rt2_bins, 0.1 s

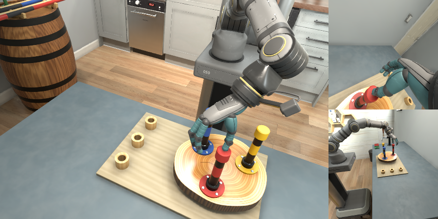R 663 102 214, 18 12 -98, 47 -88 -2, 43, tips 11 12 106, 20 68 106, 5 68 105. Base. Camera 1002 128 577, -71 -30 -64, -43 90 6

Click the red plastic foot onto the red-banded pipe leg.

0 125 133 130 127 128 128 112 128 128 128 128 128 128 128 128 128 128 128 128
